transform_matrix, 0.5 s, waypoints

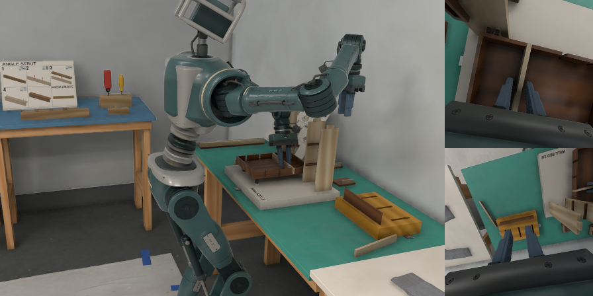R 400 -329 389, 0 0 -100, 1 100 0, 24. L 403 27 83, -1 -34 -94, -100 1 0, 24. Base. Camera -489 -1543 744, 35 88 -32, 93 -35 3
right matrix: -1.000 0.012 -0.001 0.400 0.012 1.000 0.002 -0.329 0.001 0.002 -1.000 0.389; gripper: 0.024
left matrix: -0.012 -1.000 -0.009 0.403 -0.941 0.014 -0.338 0.027 0.338 0.004 -0.941 0.083; gripper: 0.024
base: 0.000 0.000 0.000

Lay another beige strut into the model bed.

right matrix: -1.000 0.013 0.000 0.400 0.013 1.000 0.002 -0.329 0.000 0.002 -1.000 0.389
left matrix: 0.000 -1.000 -0.005 0.401 -0.943 0.002 -0.334 0.029 0.334 0.004 -0.943 0.098
